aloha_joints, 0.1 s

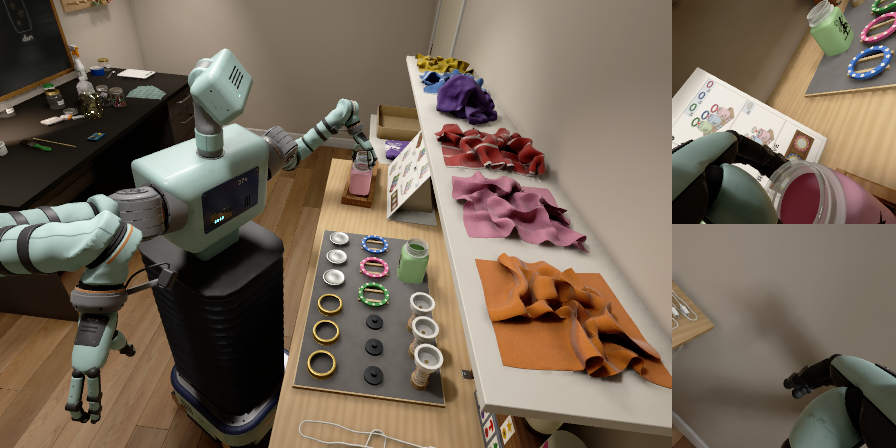R joints 112 117 -84 127 -145 126 -136, 358 -459 322, 0 0 -100, 50 -87 0, 81, tips 13 -10 103, 18 89 104, 3 90 105. L joints -28 40 82 110 129 -129 15, 129 613 167, 0 0 -100, -100 -2 0, 60, tips 13 -4 105, 20 -79 107, 5 -75 105. Torso joints 253. Base. Camera 758 -533 852, -42 67 -61, 81 58 7
[-0.481, 0.702, 1.432, 1.922, 2.257, -2.260, 0.256, 0.75, 0.013, -0.004, 0.105, 0.020, -0.079, 0.107, 0.005, -0.075, 0.105, 1.961, 2.038, -1.463, 2.220, -2.538, 2.191, -2.374, 1.00, 0.013, -0.010, 0.103, 0.018, 0.089, 0.104, 0.003, 0.090, 0.105, 0.253, 0.000, 0.000, 0.000]

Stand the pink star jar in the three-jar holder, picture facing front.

[-0.463, 0.676, 1.416, 1.913, 2.231, -2.259, 0.229, 0.57, 0.013, -0.029, 0.103, 0.020, -0.074, 0.108, 0.005, -0.063, 0.103, 1.961, 2.038, -1.464, 2.220, -2.538, 2.190, -2.373, 1.00, 0.013, -0.010, 0.103, 0.018, 0.089, 0.104, 0.003, 0.090, 0.105, 0.253, 0.000, 0.000, 0.000]
